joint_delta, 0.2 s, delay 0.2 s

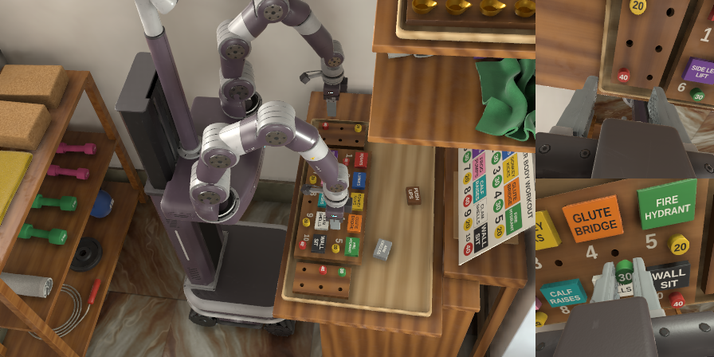R joints -9 20 31 106 0 24 10, 392 -135 856, -1 -1 -100, -1 -100 1, 20. L joints 16 4 30 117 1 30 -16, 340 267 918, -1 -1 -100, 0 -100 1, 60. Torso joints 669. Base. Camera 514 -1093 2443, -18 56 -81, 98 17 -10

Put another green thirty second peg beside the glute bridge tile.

R483527505479511487507480 L501500500500501500498500 B500500500
